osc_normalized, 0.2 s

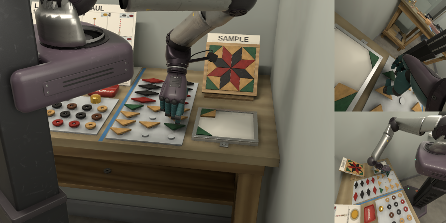R 398 49 27, 3 2 -100, -76 -65 -4, 21, tips 17 22 106, 17 72 108, 6 43 74, -10 41 66, -21 39 60. Base. Camera -315 -735 608, 57 68 -46, 76 -65 0

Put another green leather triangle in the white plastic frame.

[-0.061, 0.007, -0.004, -0.015, 0.002, -0.088, 0.56, 0.000, 0.000, 0.000, 0.000, 0.000, 0.000, 0.000, 0.000, 0.000, 0.000, 0.000, 0.000, 0.000, 0.000, 0.000, 0.000, 0.000, 0.000]
